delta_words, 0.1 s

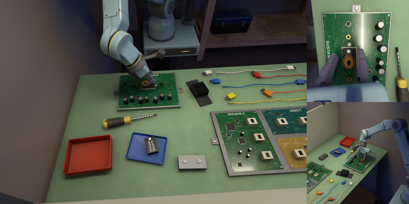R -19 495 486, 52 85 3, 23 -11 -97, 43. Camera 570, -2 79 61, 100 3 0

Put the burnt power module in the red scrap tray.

R left 23 down 8 away 1 tipaway 6 cw 9 tipright 4
